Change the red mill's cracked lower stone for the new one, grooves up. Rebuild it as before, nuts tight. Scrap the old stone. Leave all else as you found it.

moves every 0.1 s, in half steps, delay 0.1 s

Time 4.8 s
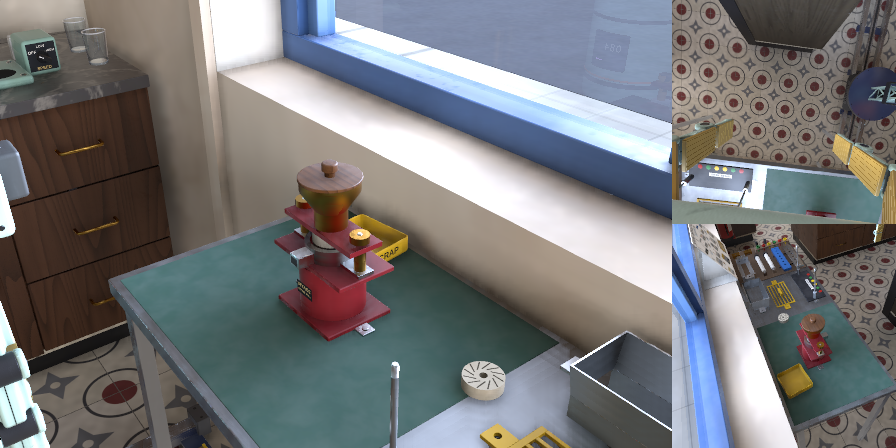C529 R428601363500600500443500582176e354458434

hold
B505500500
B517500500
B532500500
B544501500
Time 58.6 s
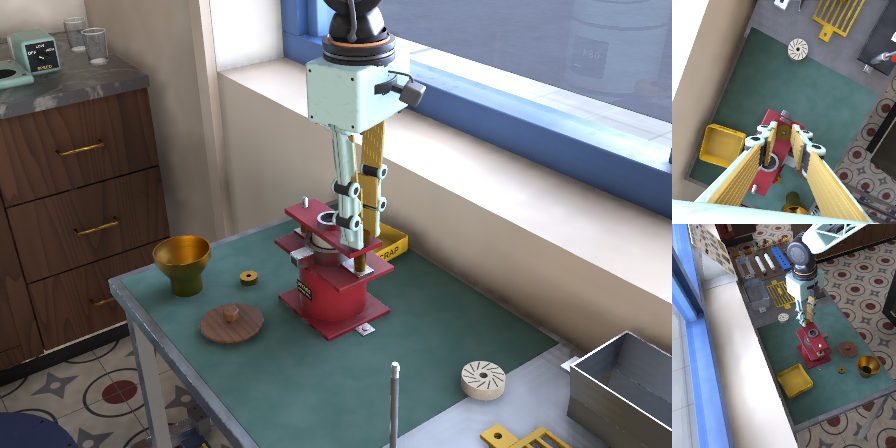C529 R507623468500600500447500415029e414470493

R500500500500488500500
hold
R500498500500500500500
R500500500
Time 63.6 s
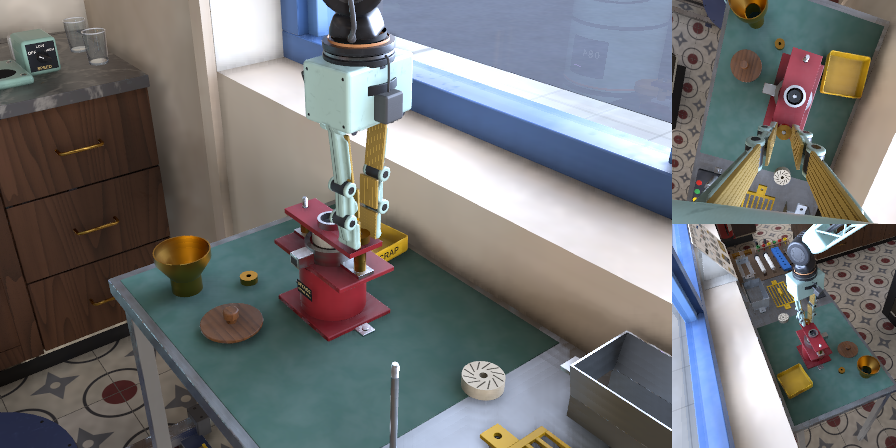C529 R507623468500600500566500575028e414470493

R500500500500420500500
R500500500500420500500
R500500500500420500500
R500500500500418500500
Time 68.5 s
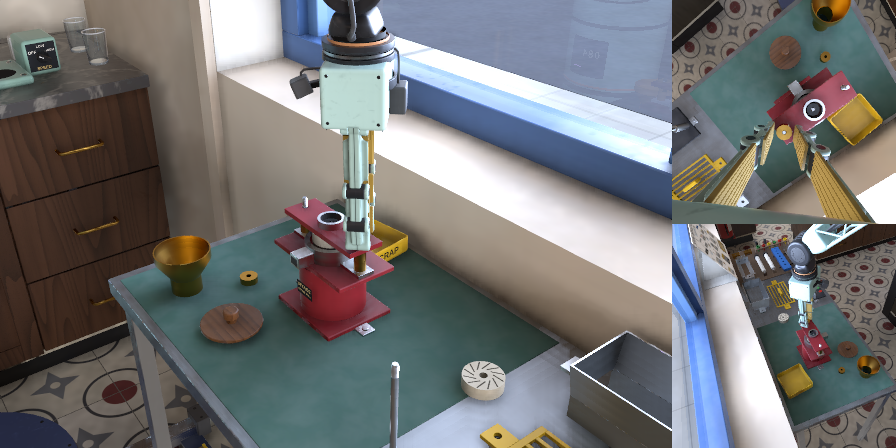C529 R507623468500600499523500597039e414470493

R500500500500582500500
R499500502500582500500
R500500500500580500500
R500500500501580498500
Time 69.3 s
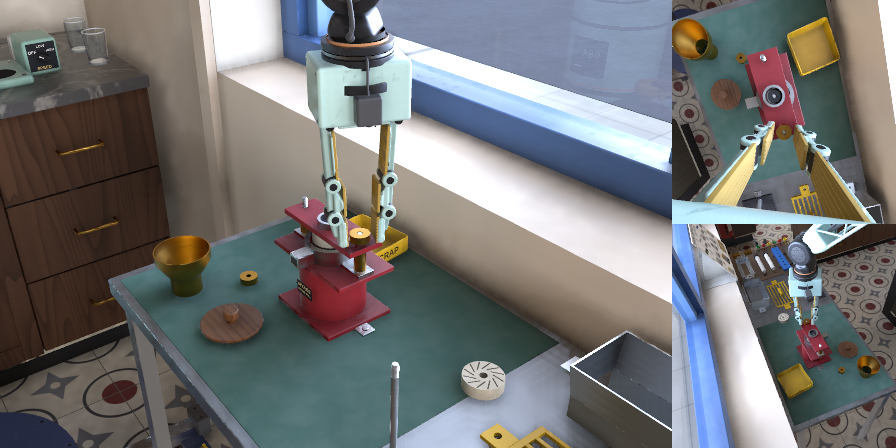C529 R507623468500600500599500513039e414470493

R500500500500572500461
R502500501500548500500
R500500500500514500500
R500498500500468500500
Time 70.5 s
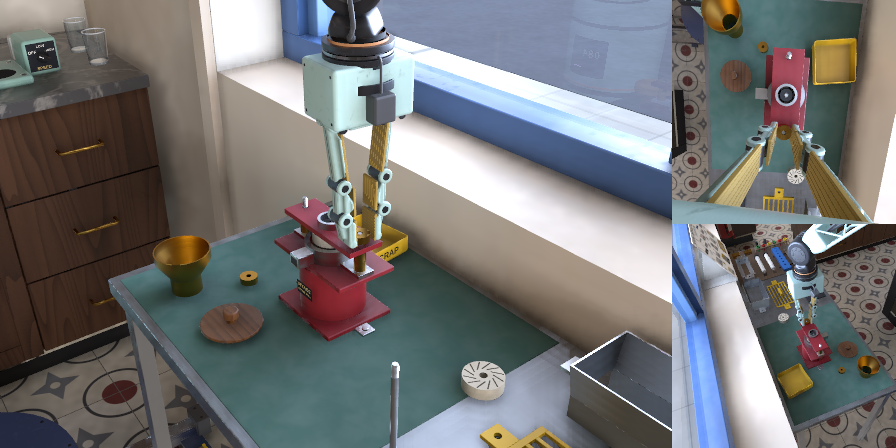C529 R507623468500600500581500558027e414470493

R500500500500420500500
R500500500500418500500
R500500500500418500500
R500500500500420500500
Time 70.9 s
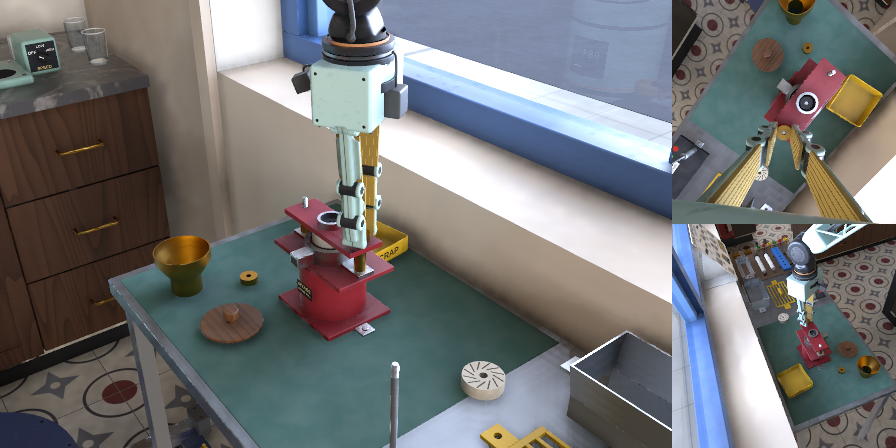C529 R507623468500600500534500594027e414470493

R500500500500420500500
R500500500498418499500
R500500500498418499500
R500500500500418500500
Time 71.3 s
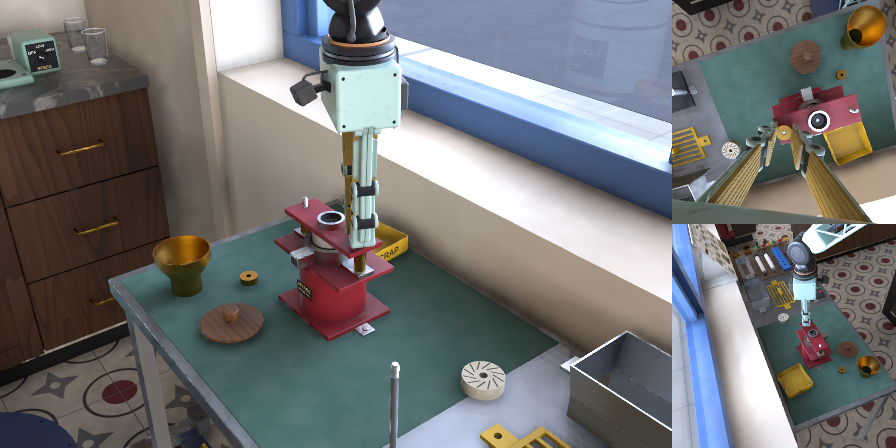C529 R507623468500600500474500597027e414470493

R500500500500418500500
R500500500498420499500
R500500500498420499500
R500500500500418500500
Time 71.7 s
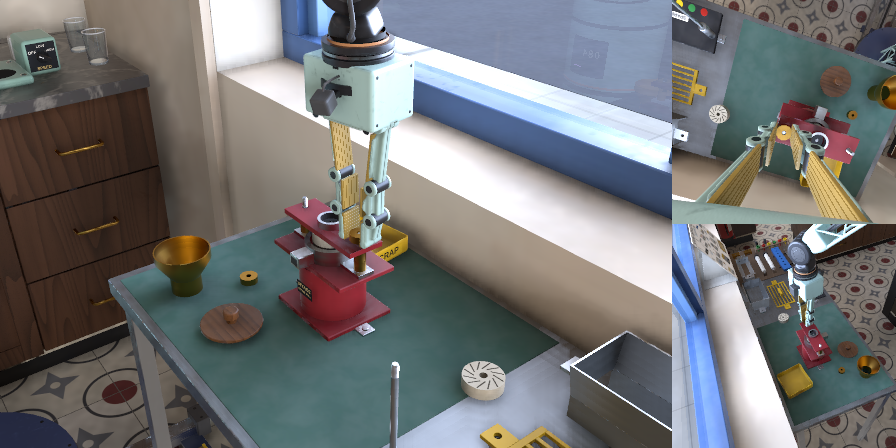C529 R507623468500600500424500565027e414470493

R500500500500418500500
R500500500498420499500
R500500500500420500500
R500500500500418500500
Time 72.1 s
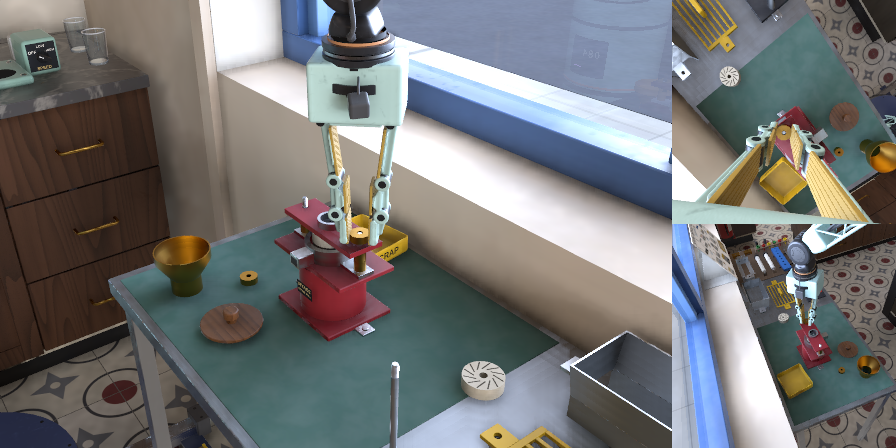C529 R507623468500600500401500510027e414470493

R500500500500418500500
R500500500500420500500
R500500500500420500500
R500500500500418500500
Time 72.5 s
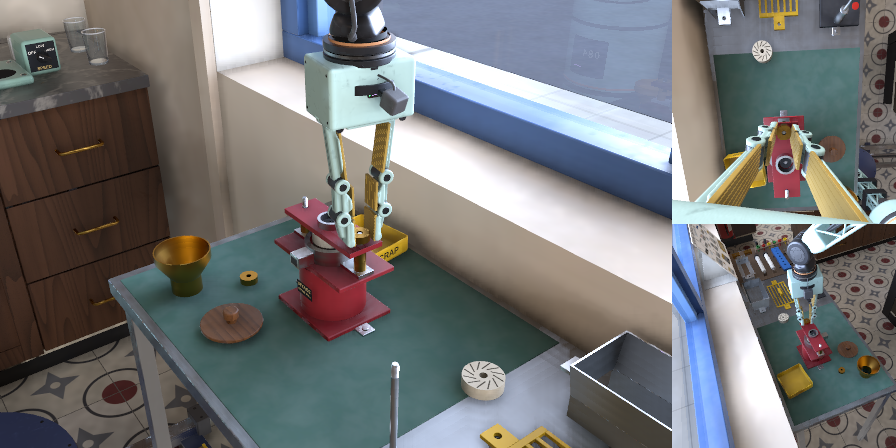C529 R507623468500600500412500452027e414470493

R500500500500418500500
R500500500500432500512
R500500500500458500500
R500500500500480500500
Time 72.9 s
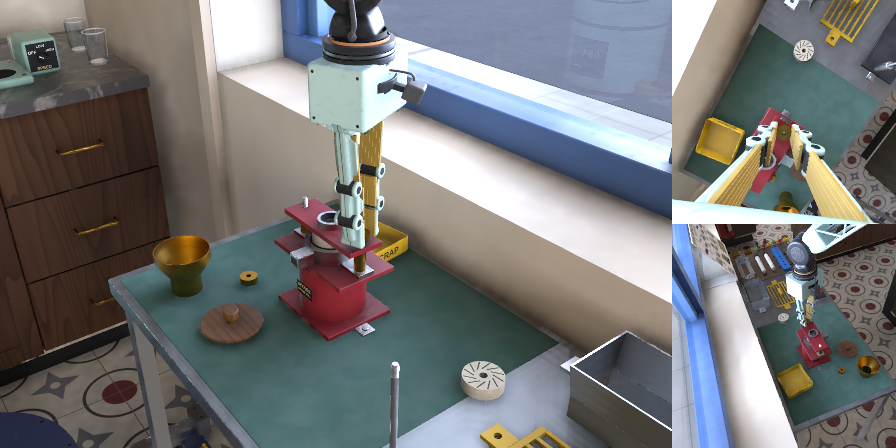C529 R507623468500600500452500412027e414470493

hold
hold
hold
hold
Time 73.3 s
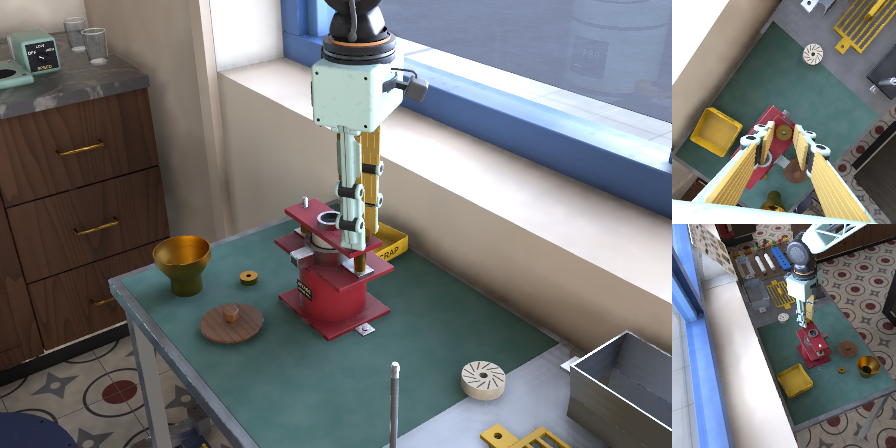C529 R507623468500600500460500408039e414470493

hold
R500500500500534500500
R500500500500568500500
R500500500500580500500
R500500500500582500500
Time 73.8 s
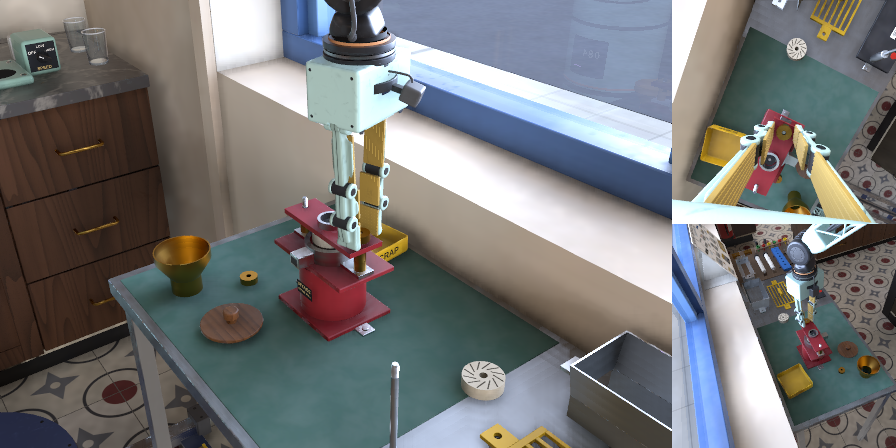C529 R507623468500600500434500425039e414470493

R500500500500582500500
R500500500500580500500
R500500500500580500500
R500500500500582500500
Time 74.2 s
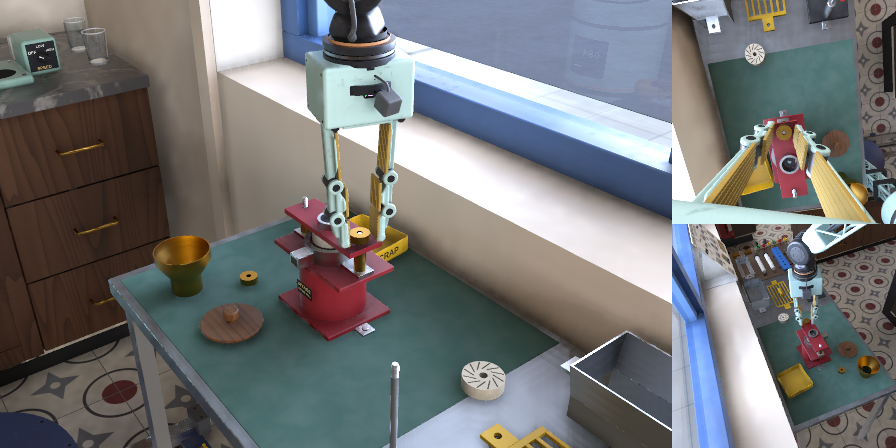C529 R507623468500600500403500476039e414470493

R500500500500582500500
R500500500500580500500
R500500500500580500500
R500500500500580500500
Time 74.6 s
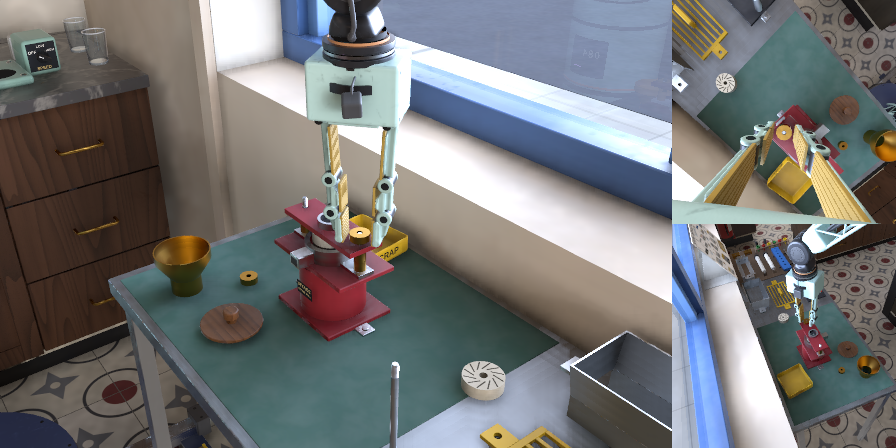C529 R507623468500600500407500536039e414470493

R500500500500582500500
R500500500500582500500
R500500500500580500500
R500500500500580500500
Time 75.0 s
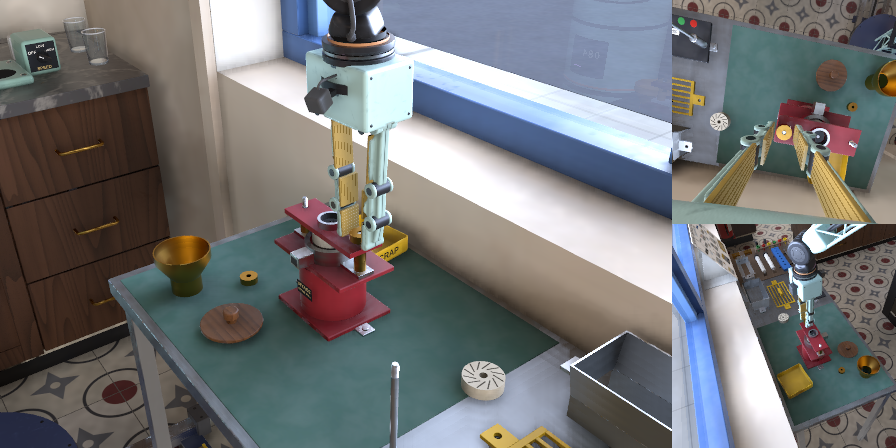C529 R507623468500600500444500583039e414470493

R500500500500582500500
R500500500500582500500
R500500500500580500500
R500500500500580500500
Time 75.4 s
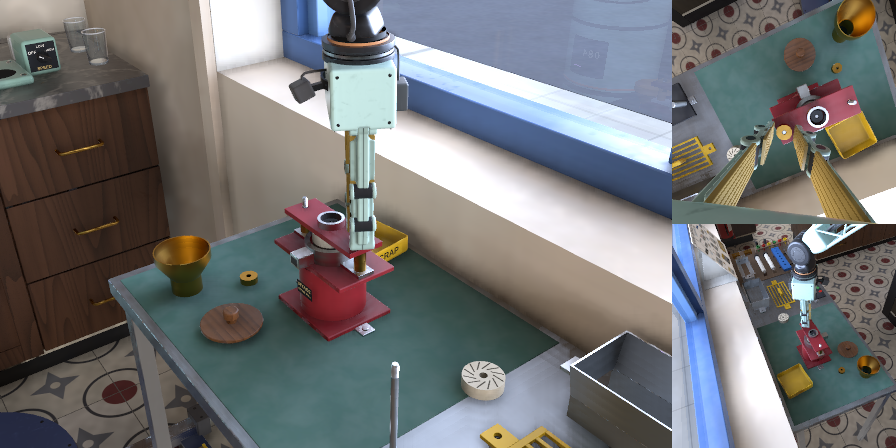C529 R507623468500600500501500600039e414470493

R500500500500580500500
R500500500500580500500
R500500500500582500500
R500500500500582500500
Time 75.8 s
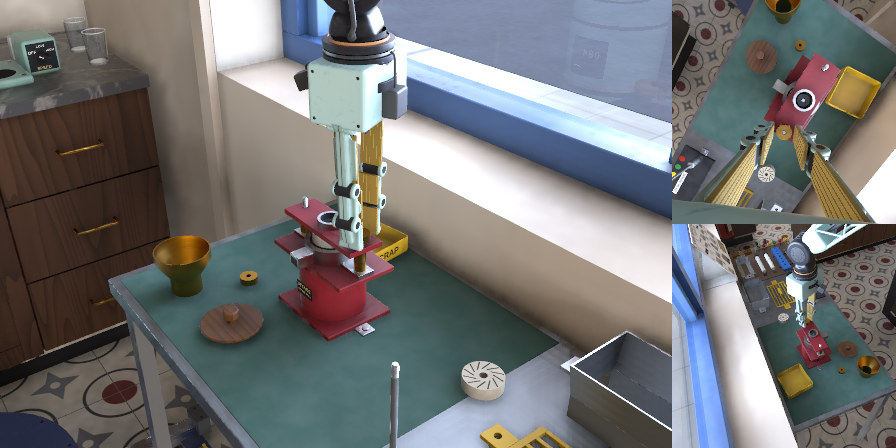C529 R507623468500600500557500582039e414470493

R500500500500580500500
R500500500500580500500
R500500500501582498500
R500500500501582498500
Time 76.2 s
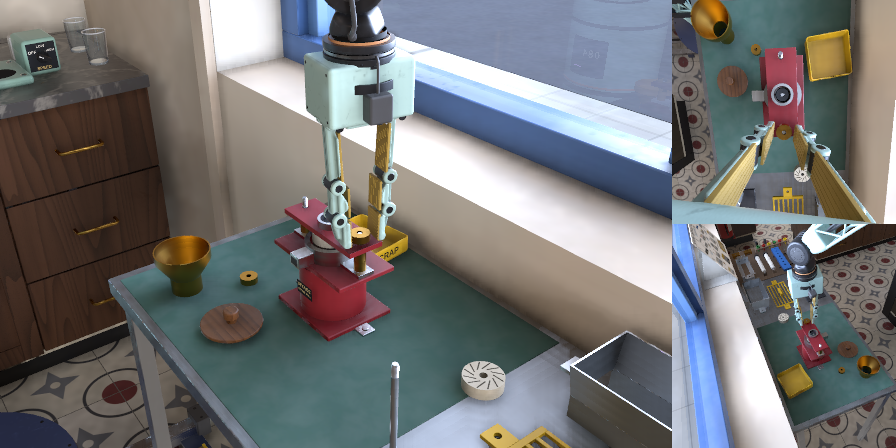C529 R507623468500600500594500535039e414470493

R500498500500580500500
R500500500502580501500
R500500500500572500461
R500500500500548500500
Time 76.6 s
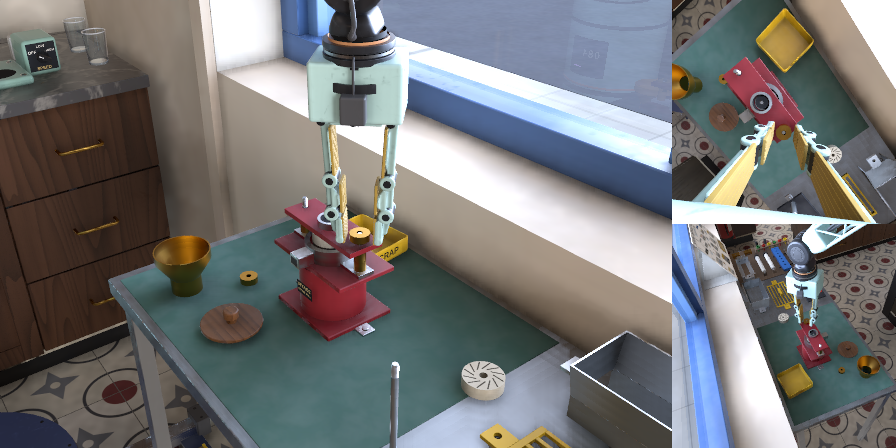C529 R507623468500600500597500476039e414470493

R501500503500514500500
R500500500500468500500
R501500498500432500500
R500500500500418500500
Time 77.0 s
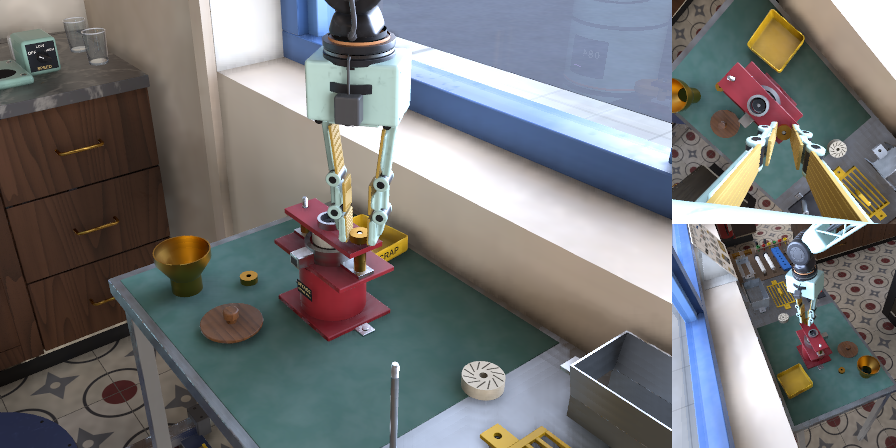C529 R507623469500600500598500478027e414470493

R500500500500418500500
R500500500500418500500
R501500498500418500500
R501500498500418500500
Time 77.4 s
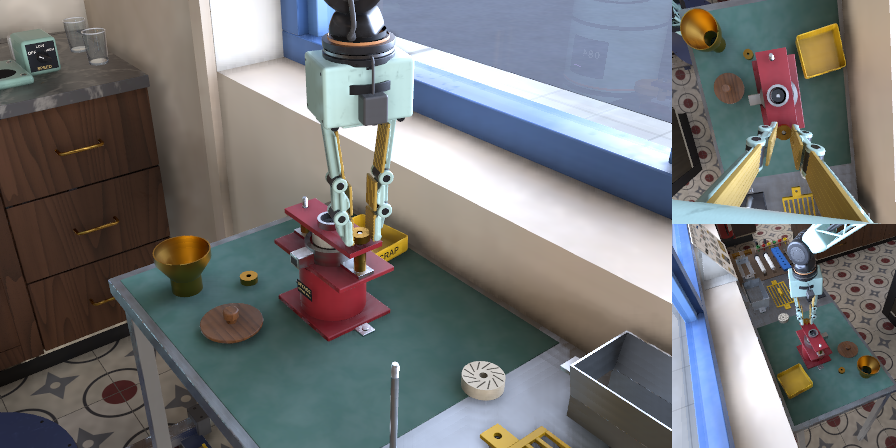C529 R507623468500600500592500538027e414470493

R501500498500420500500
R500500500500420500500
R500500500500418500500
R500500500500418500500
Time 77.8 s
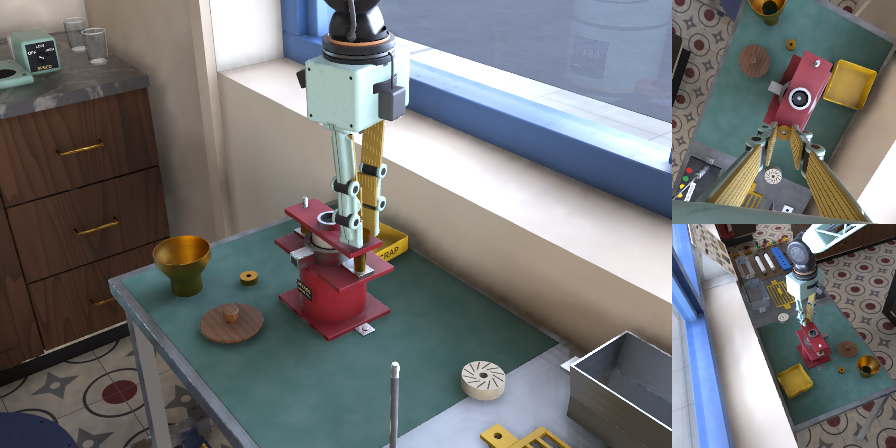C529 R507623468500600500554500584027e414470493

R501500498500420500500
R501500498500420500500
R500500500500418500500
R502500501500418500500
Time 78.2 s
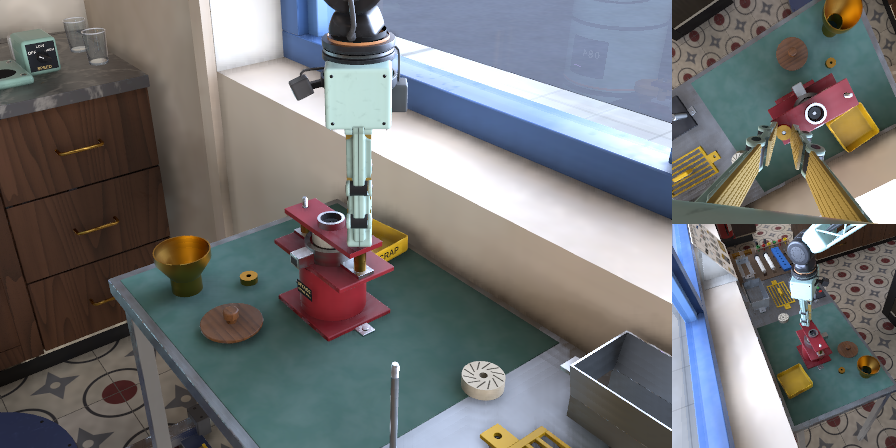C529 R507623468500600500497500600027e414470493

R502500501500420500500
R500500500500420500500
R500500500500418500500
R500500500500418500500
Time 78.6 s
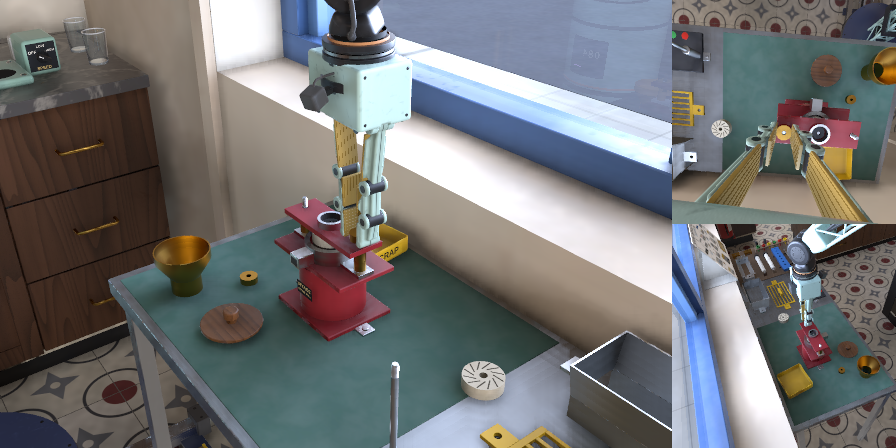C529 R507623468500600500441500581027e414470493

R500500500500418500500
R500500500500420500500
R500500500500420500500
R500498500500420500500
